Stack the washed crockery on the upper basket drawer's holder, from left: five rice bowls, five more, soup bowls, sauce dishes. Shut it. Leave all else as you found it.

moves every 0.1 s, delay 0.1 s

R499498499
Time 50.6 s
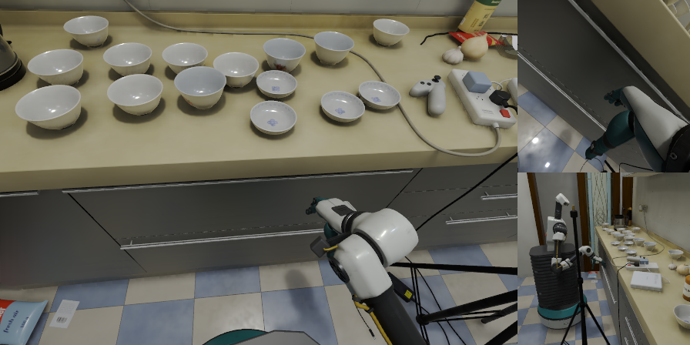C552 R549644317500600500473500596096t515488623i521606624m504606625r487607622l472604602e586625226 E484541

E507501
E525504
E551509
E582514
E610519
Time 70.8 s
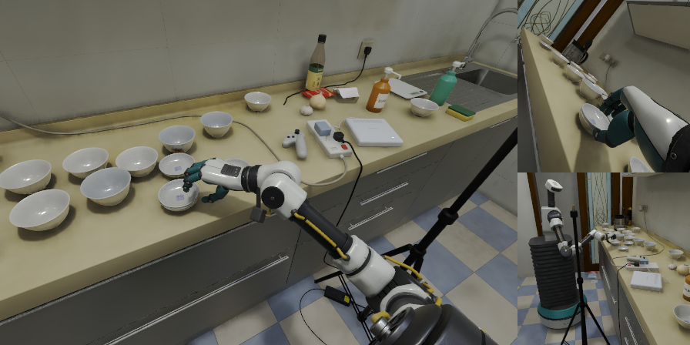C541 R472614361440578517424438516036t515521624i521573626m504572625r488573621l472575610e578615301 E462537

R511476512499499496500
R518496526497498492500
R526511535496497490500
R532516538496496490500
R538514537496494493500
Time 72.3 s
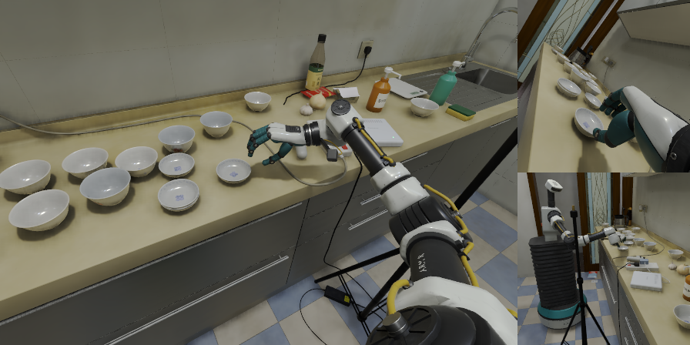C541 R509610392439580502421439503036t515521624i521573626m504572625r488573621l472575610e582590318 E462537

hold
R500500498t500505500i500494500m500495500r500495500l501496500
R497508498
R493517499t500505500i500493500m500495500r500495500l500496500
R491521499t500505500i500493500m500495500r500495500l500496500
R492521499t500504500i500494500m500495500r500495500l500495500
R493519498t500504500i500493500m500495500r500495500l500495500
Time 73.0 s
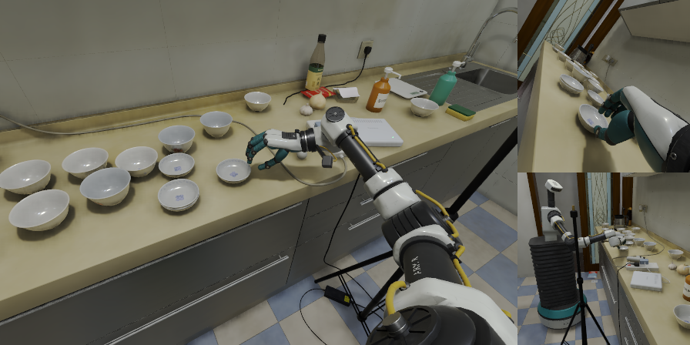C541 R507617392439580502420439503023t515527624i521565626m504566626r488567621l472570610e579594318 E462537

R494517498501499499500t500504500i500493500m500494500r500495500l500494500
R495512499t500504500i500493500m500494500r500495500l500494500
R496507499t500505500i500493500m500494500r500495500l500494500
R498503499t500505500i500498499m500494500r500495500l500494500
Rt500505500i500499499m500494500r500495500l500494500
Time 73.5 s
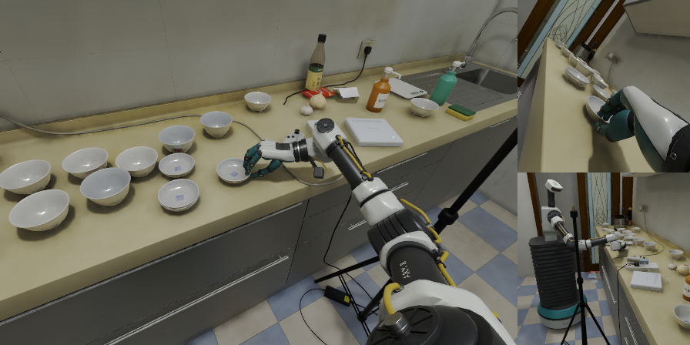C541 R504626393440580501420440502006t515534625i521555627m504556626r488558622l472560610e575599318 E462537

Rt500505500i500500499r500495500l500494500
Rt500507498i500493498m500498499r500491500l500491500
R500498498t502522491i499484494m500496497r500497499
Rt504535481i498477489m501492495r501495498
Rt505539477i497476488m501492495r501494497
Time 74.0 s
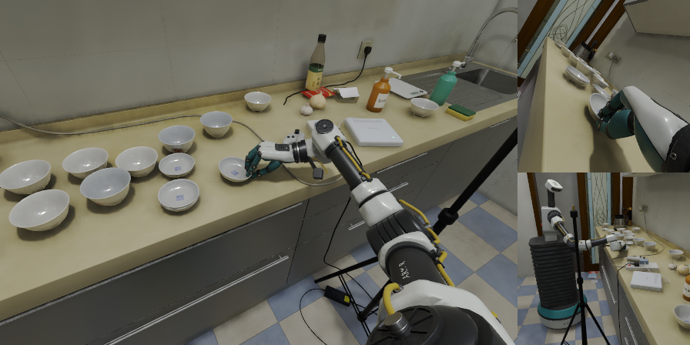C541 R504626393440580502420440502000t515536625i521551626m504550625r487552623l472550610e575599318 E462537

Rt504539478i497475487m501492495r501494497
Ri497474487r501493497
Rt502531485i497477489m499494497r501494497
R500494498t501527488i498480491m499495498r501495498
R500488499
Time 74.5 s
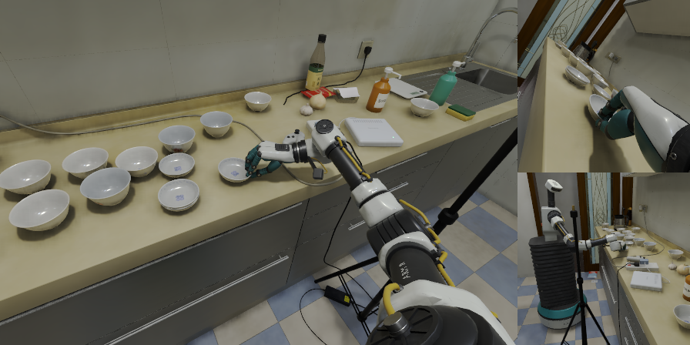C541 R504626393440580502420440502000t517538624i521552626m505550624r487552622l472549610e575599318 E462537

R500480499
R498474497
R490472492500497502500t501529486i498479490
R480474487500494503500t502533483i498477489m500494497
R469477482501490505500t502536480i497475487m500493496r501495497
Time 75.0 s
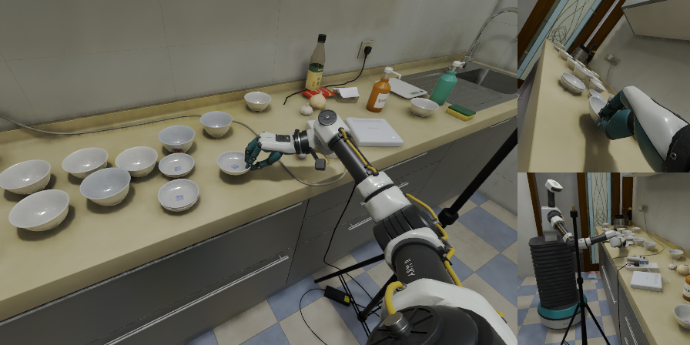C541 R503617392440580501420440501000t517538624i521552626m504550624r488552622l472549610e577596319 E462537

R463480478502488505500t502538479i496474487m500492496r501494497
R461483475502487506500t502537479
R461483474503486506500
R463484473504486506500
R465486474504486505500
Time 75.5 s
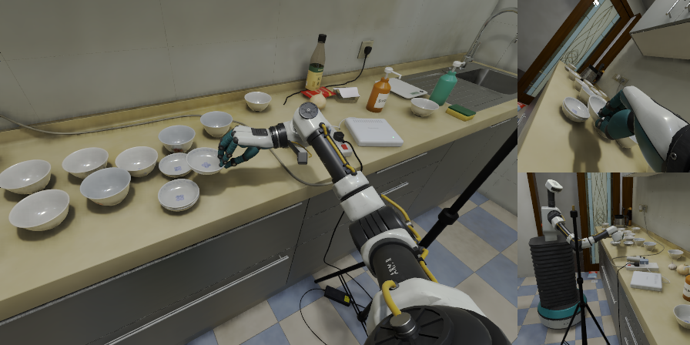C541 R485607381434574490428433483000t517538624i522552626m503549624r488552622l472549610e565601321 E462537

R470491477503489504500
R476496482503491503500
R486499489503495502500
R494498494501498502500
R499498497500499501500
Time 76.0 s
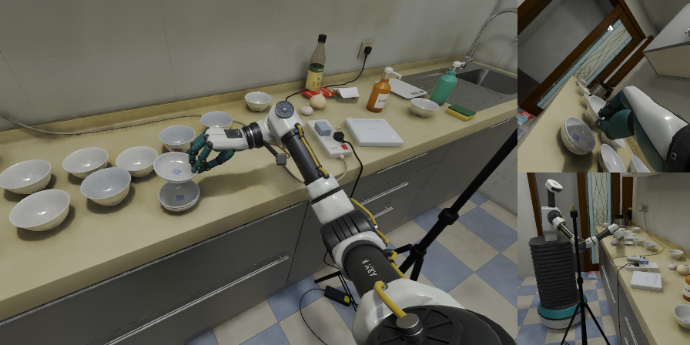C541 R471604371432571482437430466000t517538624i522552626m503549624r488552622l472549610e553605322 E462537

hold
Rt501537480m502492495
hold
R500500498500500499500
R499510498500500494500
R498521497500501489500
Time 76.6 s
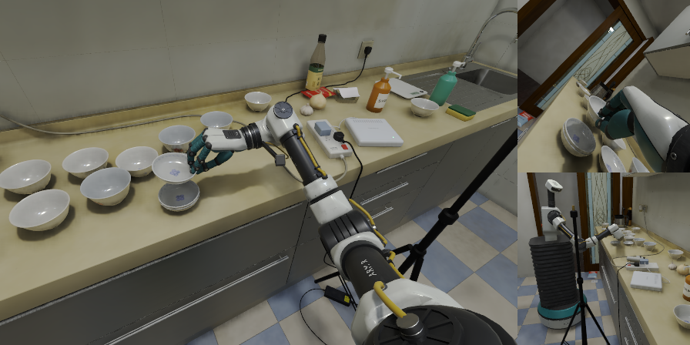C541 R470605370432571481437431466000t517538624i522552626m503549624r488552622l472549610e552606322 E462537

R497525497500501488500
R498522497500500489500
R498516497500500491500t500537480
R499510498500500494500
R500505498500500497500
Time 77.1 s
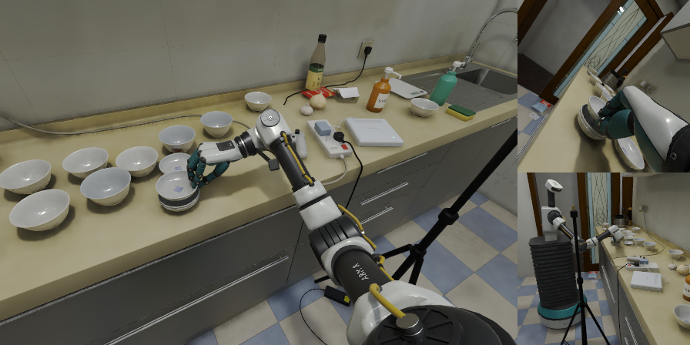C541 R470616369446582481425443466000t517538624i522552626m503549624r488552622l472549610e548608321 E462537

hold
hold
hold
Rt499520492i498486495m501496498r501497498
Rt501500500i500501500m500499500r500499500
Rt500498500i500502500m500502500r500502500l500502500
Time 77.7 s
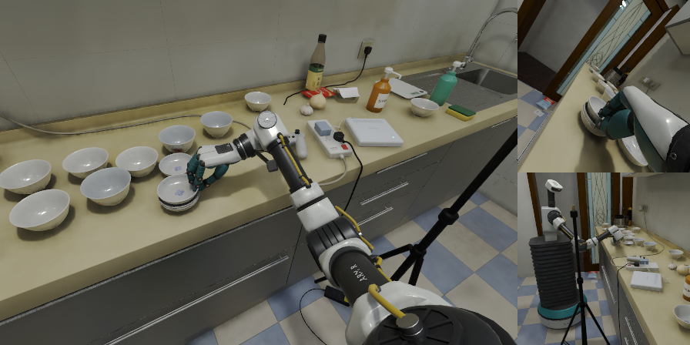C541 R470618369448583481424445466000t517538624i521552626m503549624r488552622l472549610e547609321 E462537

Rt500496500i500506501m499504500r500505500l499504500
Rt499491500i500512500m500508499r500509500l500513500
Rt498478499i500521498m500519500r500519500l499523501
Rt498481499i500517499m500517501r500515500l500520500
Rt499491500m501515501l500511500
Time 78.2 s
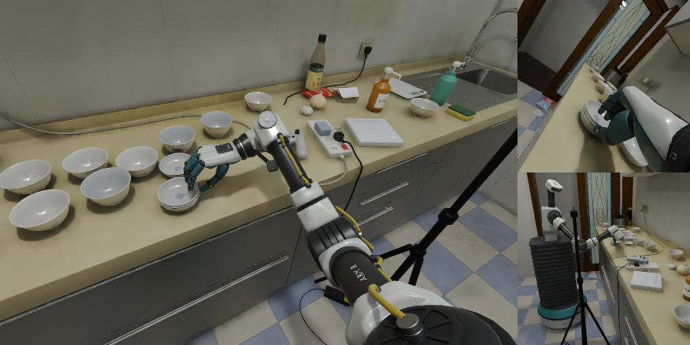C541 R470618369448583481424445466029t516522624i522569626m503563624r488566622l471566611e547609321 E462537

Rt500501500i500502500r500506500l501507499
hold
hold
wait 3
R501496499
R503492500
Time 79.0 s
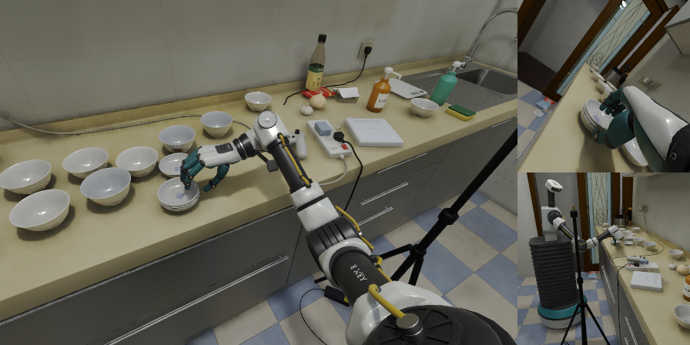C541 R470618369448583481424445466040t515519624i521574625m504574625r488575622l472577609e547609321 E462537

R506486501
R508481501
R508472501501500499500
R507462501
R501463504500503500500
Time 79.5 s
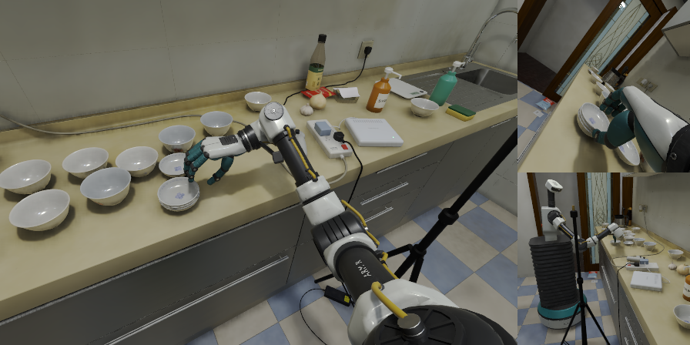C541 R473611370448584481423445466040t515519624i521574625m504574625r488575622l472577609e550606323 E462537

R494472512499508500500
R489485519498513500500
R486492525498517500500
R487497528498518500500
R487498529499519501500
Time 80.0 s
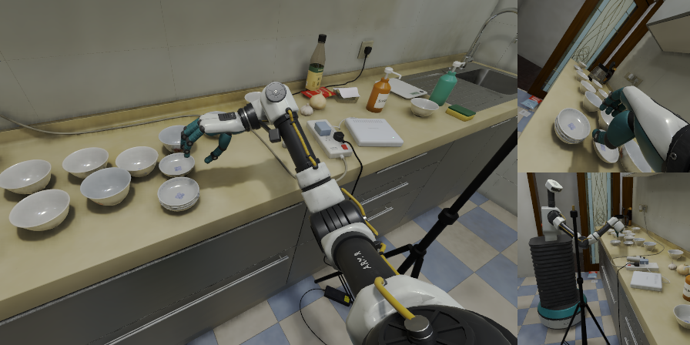C541 R470599379446584488419445481040t515519624i522574625m504574625r488575622l472577609e547602326 E462537

R488499529499519502500
R490500530500519502500
R491500530500519502500
R492500530501519502500
R492500530502518503500
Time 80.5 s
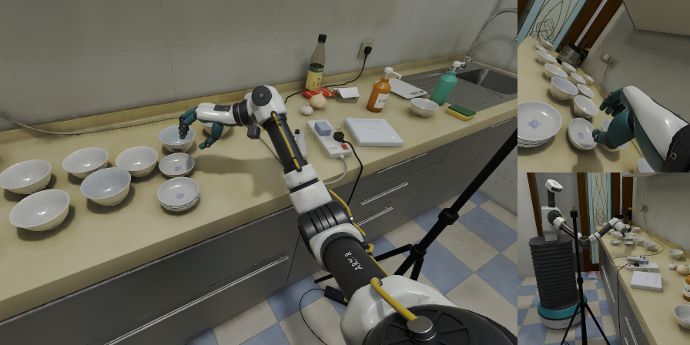C541 R464599396443582505419443510040t515519624i522574625m504574625r488575622l472577609e541603326 E462537

R494501530502518503500
R494503527502517503500
R494505522503514502500
R495505515503509502500
R497502507502505501500
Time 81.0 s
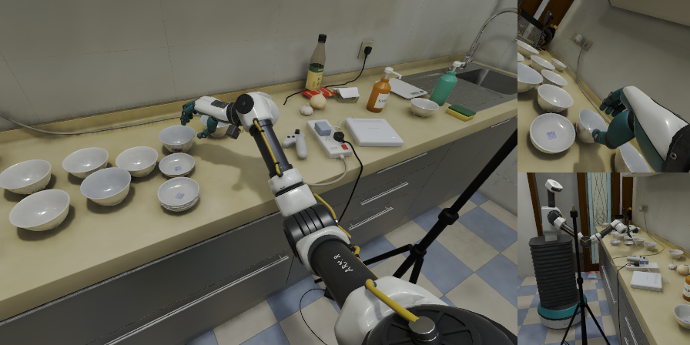C541 R461601411443579523428438531040t515519624i522574625m504574625r488575622l472577609e534604324 E462537

R499500502
R500499499501501500500
R500498499
hold
hold
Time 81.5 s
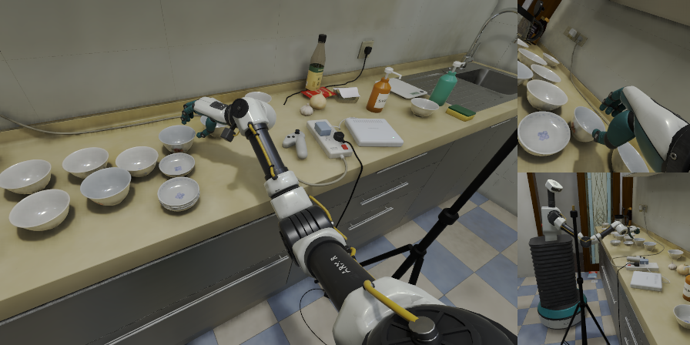C541 R460602414443578528430437533040t515519624i522574625m504574625r488575622l472577609e532605324 E462537

R497508500t500505500i499495500m500496500r500495500l500496500
R495518501
R493523502i500495500m500496500r500495500l500496500
R493521502t500503500i500495500m500496500r500495500l501495500
R494518502t499503500i500495500m500496500r500495500l501495500
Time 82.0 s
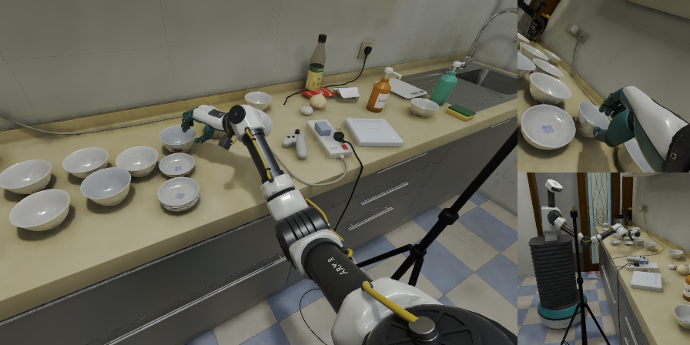C541 R458611416443578527430437533029t516524624i521568625m504569625r488569622l472572609e530606323 E462537

R495516502500500500500i500495500m500496500r500495500l500495500
R496512501t500503500i500494500m500496500r500495500l500495500
R497508499t500503500i500494500m500496500r500495500l500495500
R498503499t500504500i500494500m500496500r500495500l500494500
Rt500504500i500494499m500496500r500495500l500494500
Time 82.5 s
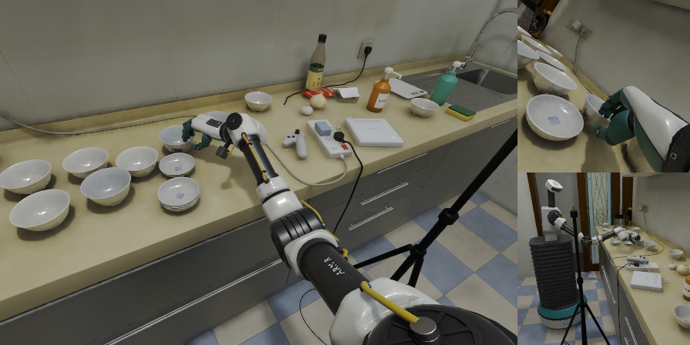C541 R456618417443578527430437533017t515528624i521559626m504563625r488561622l472563610e528605323 E462537

Rt500504500i500494499m500496500r500494500l500494500
Rt500504500i500495500m500496500r500494500l500494500
Rt500504500i500496500m500496500r500494500l500494500
Rt500504500i500496500m500496500r500497499
Rt500504500m500495500r500500499
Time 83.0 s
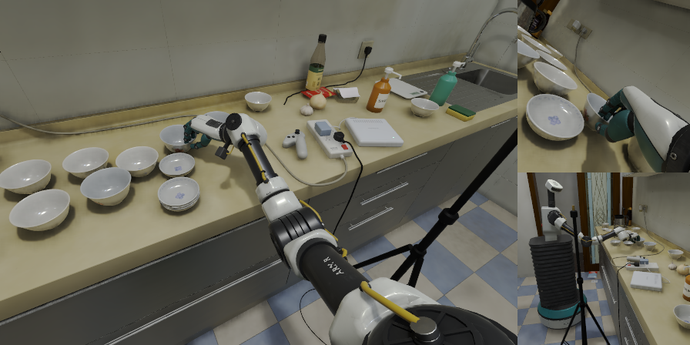C541 R456618417443578527430437533005t515534624i521553625m504557625r488554622l472554610e528605323 E462537

Rt500499500i500499500m500495500
Rt500499500m500495500
Rt501514496i499492497m500498499r500498499l500496500
Rt503530488i498484493m500496497r500497499
R500497498t505539480i498478489m501493495r501495498
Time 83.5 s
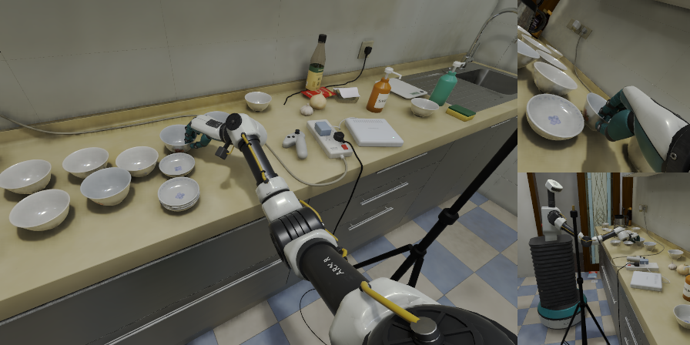C541 R456618417443578527430437533000t515538624i519552626m504552625r487555621l472551610e528605323 E462537

R500493498t505535481i500477488m501492495r501494498
R500487498t504534481i502474487m501490495
R500479498
R499472497m500491495
R495467492500497501500i498473486
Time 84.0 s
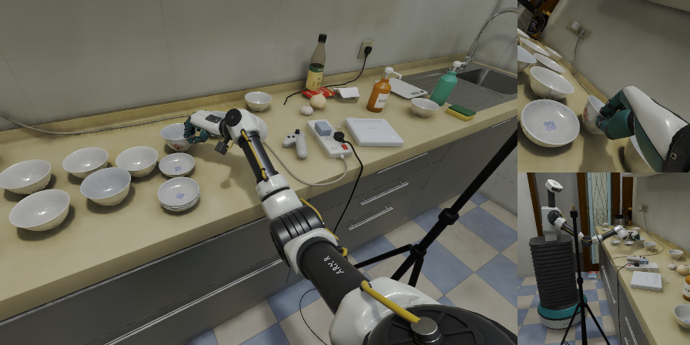C541 R456611416444578527430437534000t517540623i520553626m505551624r488553621l472549610e528604323 E462537

R489464486500495501500
R482463478500492502500
R476465471500490502500
R475469466501488502500t501533482r500495498
R474473462501486502500
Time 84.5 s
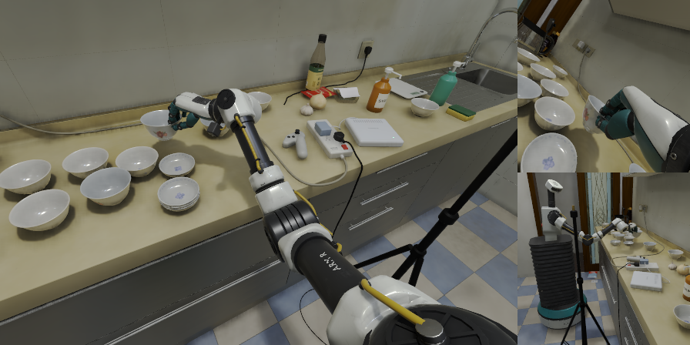C541 R448596407439577520427436525000t517540623i521553626m504551624r488553621l472549610e525602324 E462537

R475479459501485503500
R475485458501485503500
R476492457502484503500
R477497455502483503500t500533482m501492496r501495498
R479505455503483503500
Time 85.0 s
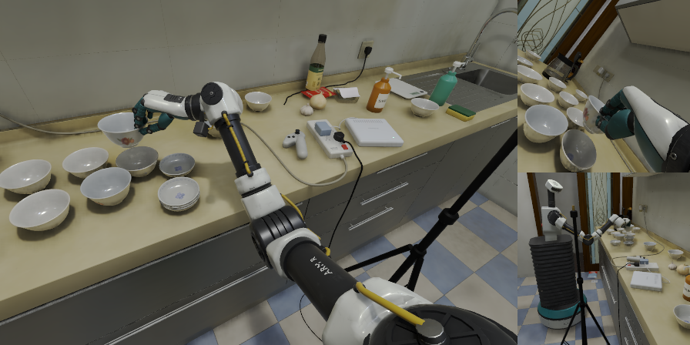C541 R433588383432573502427432500000t517540623i521553626m504550624r487552621l472549610e518604321 E462537

R482512458503484504500
R487517467502488504500
R491518477502491503500
R496512487t499533482
R498505493
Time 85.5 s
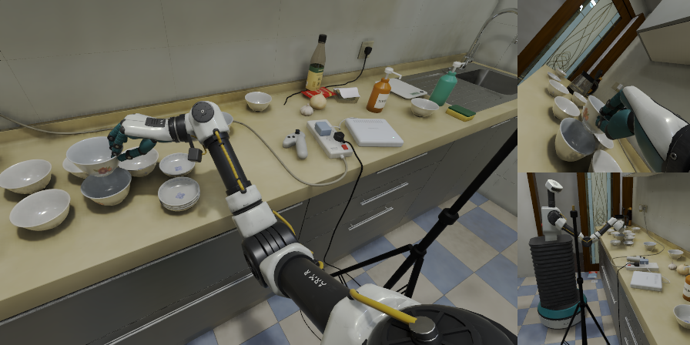C541 R427597368429570492432429484000t517540623i521553626m504550624r488552621l472549610e516610316 E462537

R499500497500499500500
hold
R500498498
hold
R501500498
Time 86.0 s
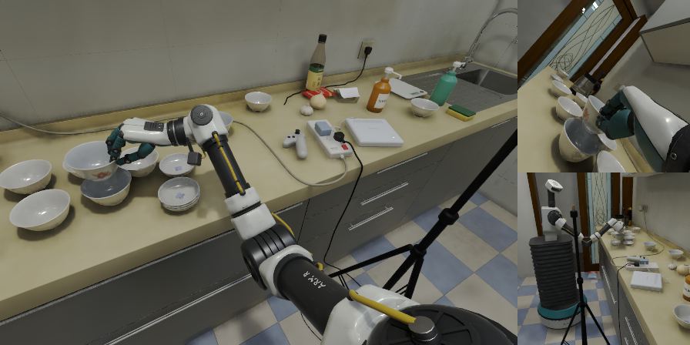C541 R427597367429570491432429483000t517540623i521553626m504550624r488552621l472549610e515610316 E462537

R500510498501500499500t498533482i497472485r501494497
R500521497502501497500
R500526496503501497500
R500522496503500497500
R500516497502500497500
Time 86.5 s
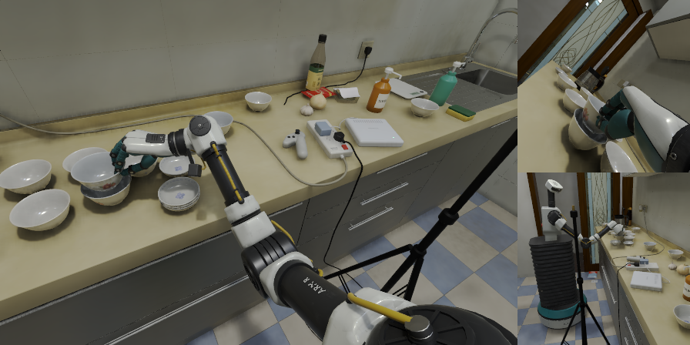C541 R427608367432574494428433481000t517539623i521553626m504550624r488552621l472549610e516613313 E462537

R500510497
R500505498
hold
Rt497533482m501493496
R500497498
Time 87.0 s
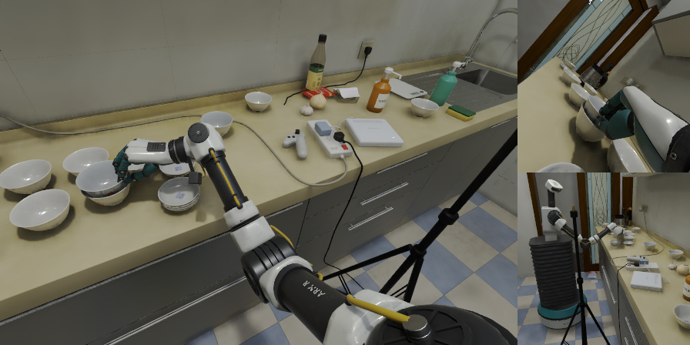C541 R427611367434575494427434481000t517539623i521553626m504550624r488552621l472549610e516614312 E462537

Rt498525488i498479490m500495497r501496498
R500498498t498509497i499493497m499498499r500498499
Rt500499500i500501500m500501500r500501500l500501500
Rt500497500i501503500m500503500r500504500l500504500
Rt500496500i501505500m500505500r500505500l500505500
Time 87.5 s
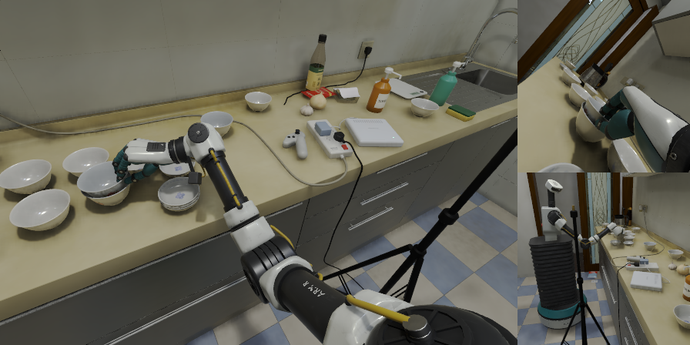C541 R427611366434575494427434481002t518537624i521555626m505552625r488554622l472551610e516614312 E462537

Rt498484500i500516499m500517500r500513500l500521500
Rt498477500i500521499m500520501r500515500l500520500
Rt498477499i500515499m500516501
Rt499493500r500510500l501510499
Rt499503500m500503500
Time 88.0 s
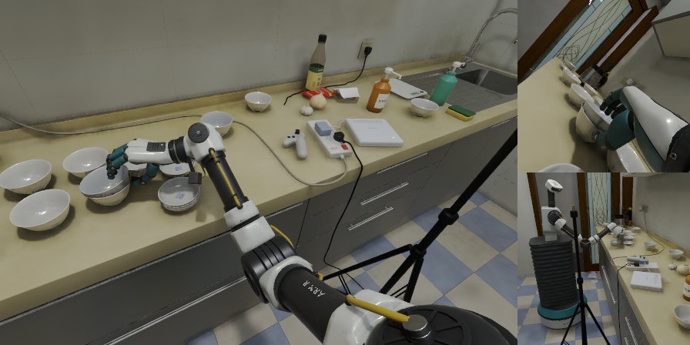C541 R427611366434574495427434481045t515513624i521575625m504572625r488570621l472572610e516614312 E462537

Rt500506501i500499500
hold
hold
R503495499t500501500
R507490499
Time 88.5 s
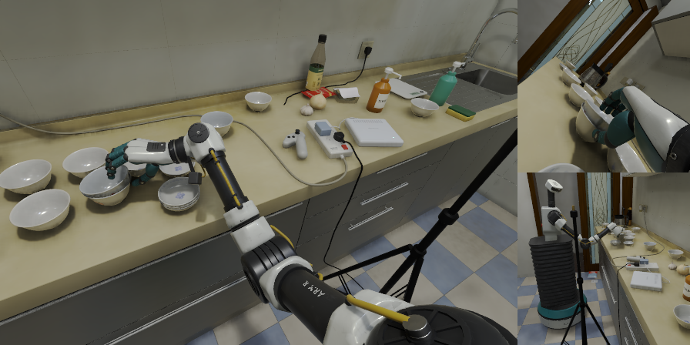C541 R427611366433574494427434481040t515519625i521574625m504574625r488575622l473577609e516614312 E462537

R510484499
R511479499
R510469499
R508463500500501500500
R513470506499504499500
